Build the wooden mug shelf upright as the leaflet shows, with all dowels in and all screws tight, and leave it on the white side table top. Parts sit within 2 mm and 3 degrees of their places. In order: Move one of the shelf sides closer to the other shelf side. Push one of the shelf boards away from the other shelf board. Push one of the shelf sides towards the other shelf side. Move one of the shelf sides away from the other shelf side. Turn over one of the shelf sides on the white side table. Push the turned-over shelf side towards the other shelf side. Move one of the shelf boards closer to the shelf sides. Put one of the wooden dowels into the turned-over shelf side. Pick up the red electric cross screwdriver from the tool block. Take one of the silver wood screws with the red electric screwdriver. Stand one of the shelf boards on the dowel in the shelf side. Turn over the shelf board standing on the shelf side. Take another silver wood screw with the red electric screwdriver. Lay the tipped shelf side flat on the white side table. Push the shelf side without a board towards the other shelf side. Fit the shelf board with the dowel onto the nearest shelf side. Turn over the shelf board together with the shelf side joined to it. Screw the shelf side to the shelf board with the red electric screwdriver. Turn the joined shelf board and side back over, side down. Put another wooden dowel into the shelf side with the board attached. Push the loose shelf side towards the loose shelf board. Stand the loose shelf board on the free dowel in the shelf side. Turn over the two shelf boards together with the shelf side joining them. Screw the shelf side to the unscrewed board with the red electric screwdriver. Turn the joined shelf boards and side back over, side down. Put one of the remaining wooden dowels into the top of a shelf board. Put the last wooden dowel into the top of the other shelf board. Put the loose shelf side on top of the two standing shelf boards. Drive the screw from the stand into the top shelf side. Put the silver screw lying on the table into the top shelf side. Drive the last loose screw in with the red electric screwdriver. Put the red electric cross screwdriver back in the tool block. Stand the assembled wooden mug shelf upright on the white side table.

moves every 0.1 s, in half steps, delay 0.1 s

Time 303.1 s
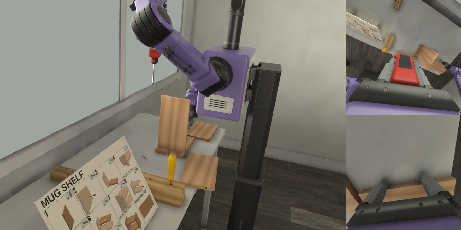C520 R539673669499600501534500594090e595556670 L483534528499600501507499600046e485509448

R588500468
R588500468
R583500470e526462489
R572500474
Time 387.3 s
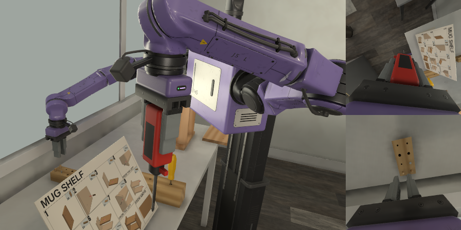C520 R391651515501600499467499406021e451562565 L495556365498600499439499579046e575527379

R499518502
hold
R502502501
hold
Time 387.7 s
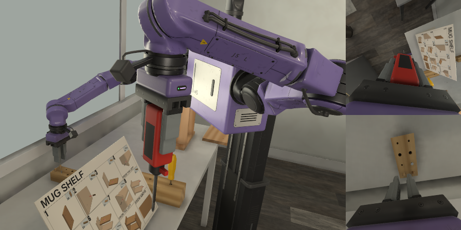C520 R391655516500600500467500406021e452566563 L495556365498600500439499580046e575527379

R500508500
R501520498502500501500
R501530498
R501536498
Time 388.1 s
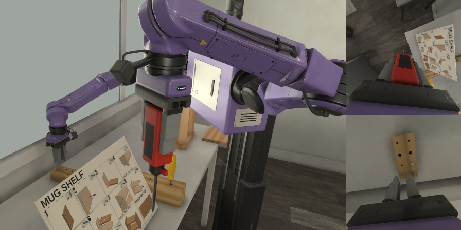C520 R391657516500600500467500406021e452567562 L495556365498600500439499579046e575527379

R500534500
R500530500
R500522500
hold
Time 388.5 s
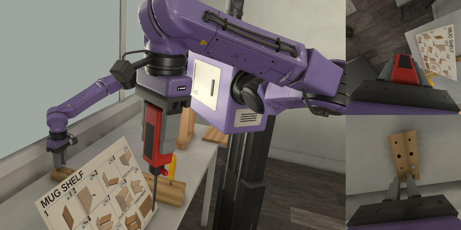C520 R391662515500600500467500406021e453570558 L495556364498600500439499580046e575527379

hold
R500502500500498500500
R500500500
hold
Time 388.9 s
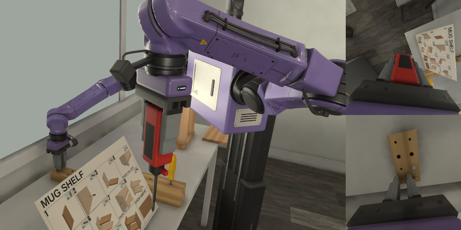C520 R391664515500600500468500405021e454571557 L495556365498600500439499579046e575527379

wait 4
R497500501
hold
hold
hold
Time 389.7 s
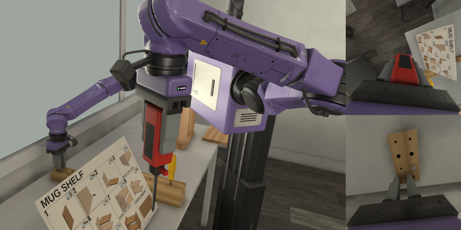C520 R391664515500600501468500405021e454572557 L495556365498600500439499579046e575527379

hold
R502498501500500500479
hold
hold
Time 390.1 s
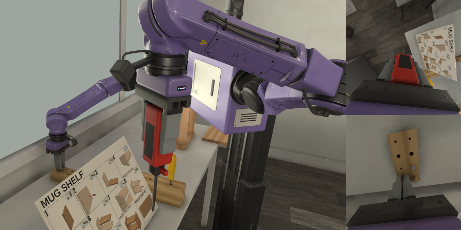C520 R391664515500600501468500405006e454572556 L495556365498600500439499579046e575527379

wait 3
R499458502
R499418502498502499500
R499382502
R503372503
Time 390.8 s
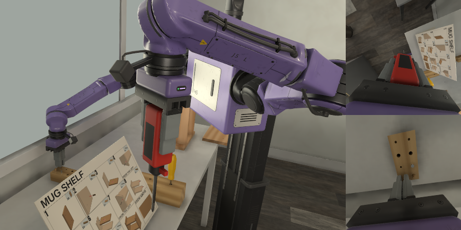C520 R390659515499600500468500405006e453568560 L495556364498600500439499579046e575527379

R504368501
R504366501e495434541
R502366501
R502366501
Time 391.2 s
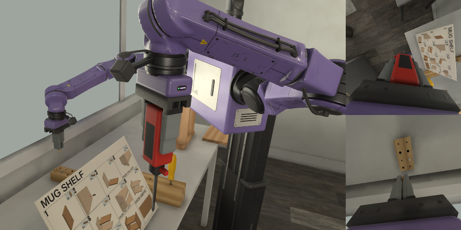C520 R391638515499600500467499406006e451556568 L495556365498600500439499579046e575527379

R501366503
R501366503
R501366503
R502374501
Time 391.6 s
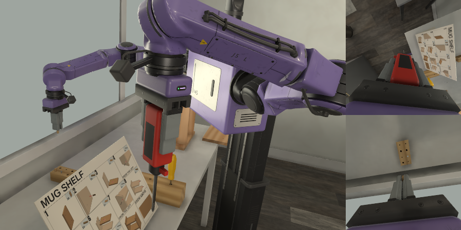C520 R391617515500600499467499406006e451546572 L495556365498600500439499579046e575527379

R502408501
R500448500
hold
hold
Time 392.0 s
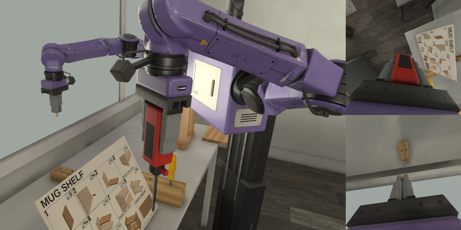C520 R391600515500600500467500406006e452538573 L495556364498600500439499579046e575527379

hold
hold
B498500497
B492500487
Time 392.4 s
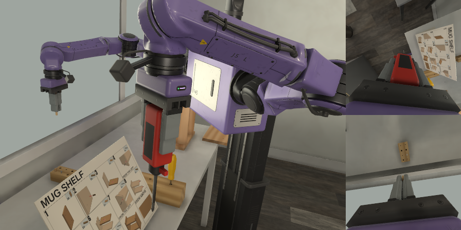C520 R390600515500600500467500406006e452538572 L495556365498600500439499580046e575527379

B484500473
R503498508 L502494507 B475501459
R507496511 B468502446
B462502436
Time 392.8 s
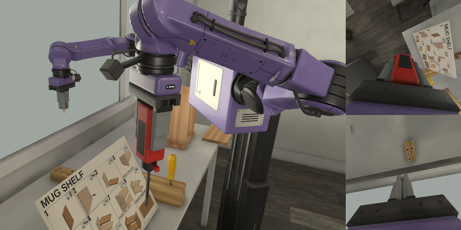C520 R396600528501600500461501408006e462538582 L490557371498600500445499583046e571527380

R504498507 B457503431
L502496500 B454503426
R504498501 L502498498 B453503423
B454503425
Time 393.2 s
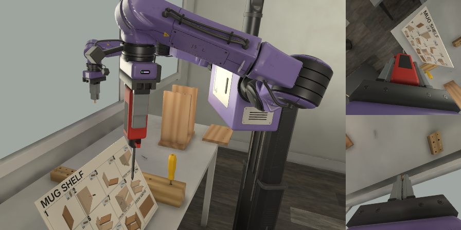C520 R421600567500600500443500418006e495538606 L480556394498600500463499593046e561527386

B456503429
B460503435
B465502445
R498500496 B473501457
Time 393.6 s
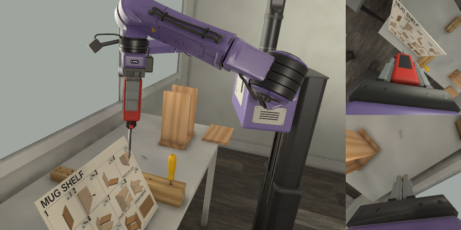C520 R454600601500600500427500432006e535538623 L476556419498600500483499599046e553527393

B481501470
R493502495 L497502494 B490501483
R493502497
R493502497 L497500496
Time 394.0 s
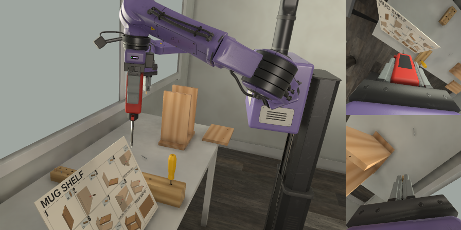C520 R472599613500600500421499439006e554538627 L476556430498600501493499600046e550527397

hold
hold
hold
hold
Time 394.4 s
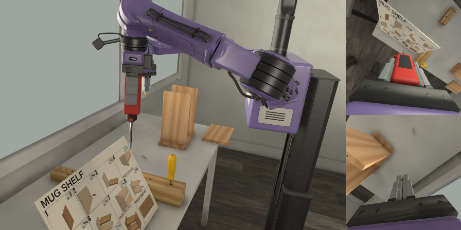C520 R470600612500600500421500439006e553538627 L475557429498600501493499600046e550527397

hold
hold
hold
hold
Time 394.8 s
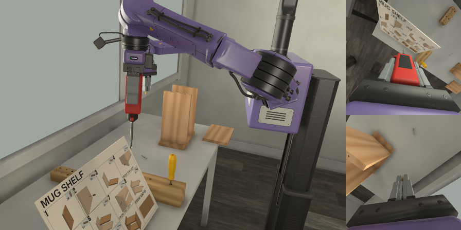C520 R471600612500600500421500439006e553538627 L475556429498600501493499600046e550527397

hold
R520492498 B500500500
R538484496500502500500
R562472495
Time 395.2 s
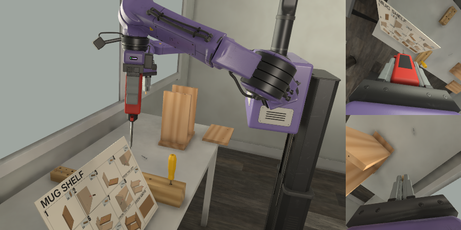C520 R471599612500600500421500439006e554538627 L475556429498600501493499600046e550527397

R582464493500504500500
R602456491
R618450488500504498500
R626446488500506498500
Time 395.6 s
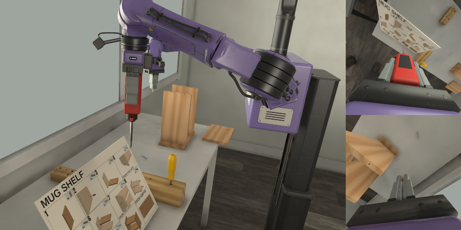C520 R482594611499600500420499440006e563534635 L475556429498600501493499600046e550527397

R630444487
R632446487500506498500
R632450485
R622464487501506496500
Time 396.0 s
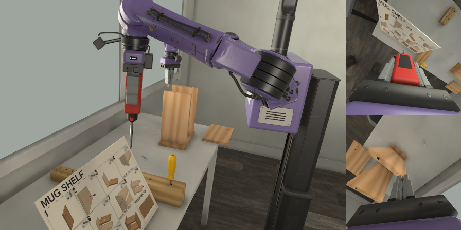C520 R502586609499600500418499442006e579532644 L475556429498600501493499600046e550527397

R608484488
R576514492
R542536497500502498500
R516536499
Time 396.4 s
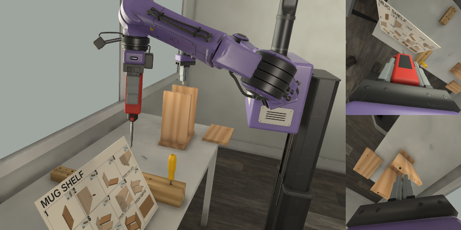C520 R520582607500600501417500444006e593533649 L475556429498600501493499600046e550527397

hold
hold
hold
hold
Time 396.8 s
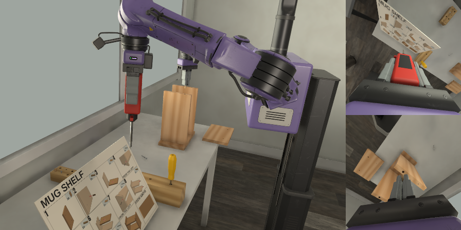C520 R522586607500600501417500445006e594535649 L475556429498600501493499600046e550527397

R502500502
hold
R502508502
R502522500
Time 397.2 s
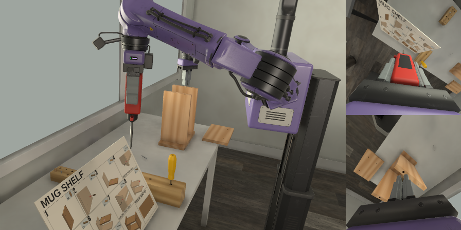C520 R522587607500600501417500445006e594535649 L475556429498600501493499600046e550527397

R504532497
R504534497498500500500
R502528500
R502520502
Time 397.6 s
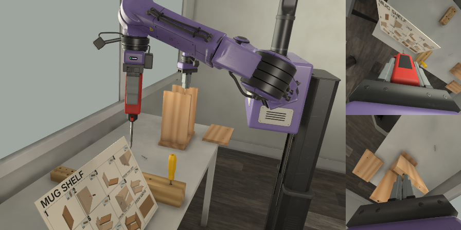C520 R522591606500600500417500445006e594536650 L475556429498600501493499600046e550527397

R500516502
R500512500
R500510500
R500510500
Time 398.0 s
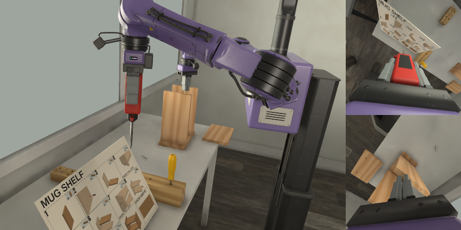C520 R522594606500600500417500445006e594537650 L475556429498600501493499600046e550527397

R500512502
R502514502
R502518500e496514501
R502520500e496514501
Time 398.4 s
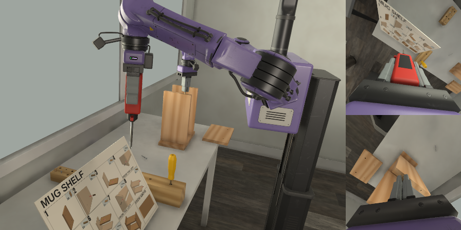C520 R522595607499600500417499445006e594538650 L475556429498600501493499600046e550527397

R502522500
R502522500
R502522500
hold
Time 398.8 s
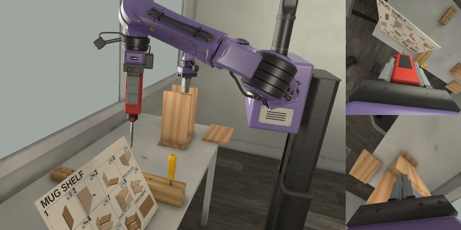C520 R522596607499600500417499445006e594539650 L476556429498600501493499600046e550527397

hold
hold
R502508502500500498515
R502498502500500500510
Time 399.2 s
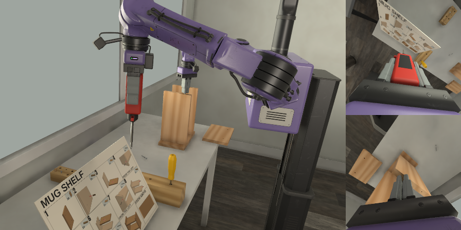C520 R522597606499600500416499445009e594539650 L476556429498600501493499600046e550527397

R498476502500500500500
R502462500
R504466499
hold
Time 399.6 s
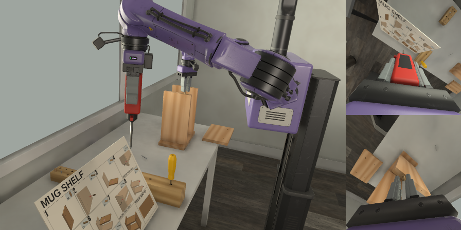C520 R522594607499600500417500445016e594539650 L475556429498600501493499600046e550527397

hold
hold
hold
R500500500
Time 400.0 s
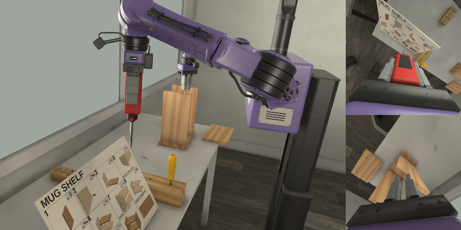C520 R522593607500600500416500445016e595538650 L475556429498600501493499600046e550527397

R500500500500500500484
hold
hold
hold
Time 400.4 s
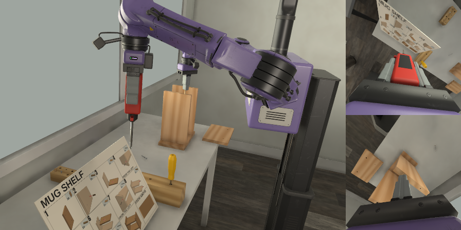C520 R522593607500600500416500445000e594538650 L475556429498600501493499600046e550527397

hold
R502500500
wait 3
R500506500
R500512500
R502518500500500498500
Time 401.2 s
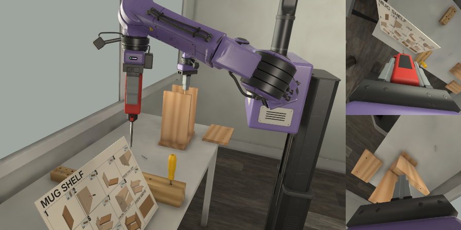C520 R522593606500600500416500445000e594538650 L475556429498600501493499600046e550527397

R502522500
R502526502
R502534502
R502540502
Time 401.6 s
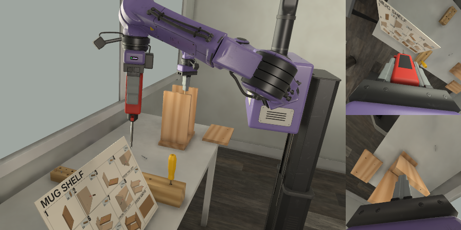C520 R522594606500600500416500445000e594538650 L476556429498600501493499600046e550527397

R502542502
R502540502
R502538502
R502536502497500496500
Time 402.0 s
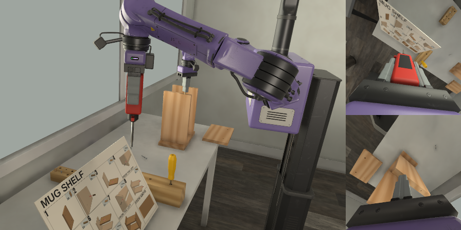C520 R522595606499600501416499445000e594539650 L476556429498600501493499600046e550527397

R503536504
hold
hold
hold
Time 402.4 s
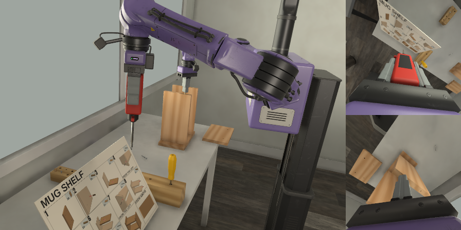C520 R522596606499600500416499445000e594539650 L476556429498600501493499600046e550527397

hold
hold
R504490501
R504450499
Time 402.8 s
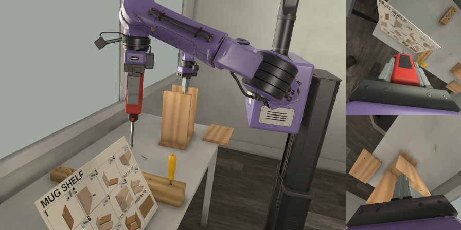C520 R522596607499600500416499445000e594539650 L476556429498600501493499600046e550527397

R502440498
hold
R504476499
hold
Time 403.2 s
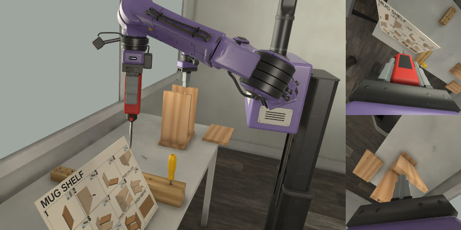C520 R522589606500600500416500445000e594537650 L475556429498600501493499600046e550527397

hold
hold
hold
hold
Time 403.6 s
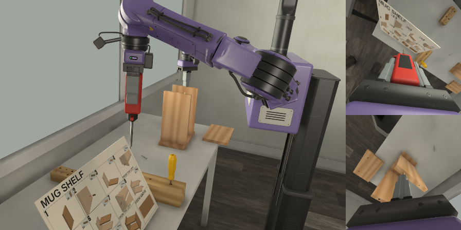C520 R522588607500600500416500445000e594536650 L475556429498600501493499600046e550527397

R502502500
hold
hold
hold
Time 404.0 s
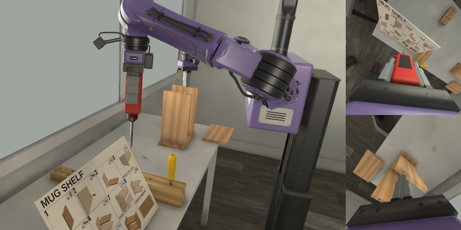C520 R522588606500600500416500445000e594536650 L475556429498600501493499600046e550527397

hold
hold
hold
B499500504
B495500517
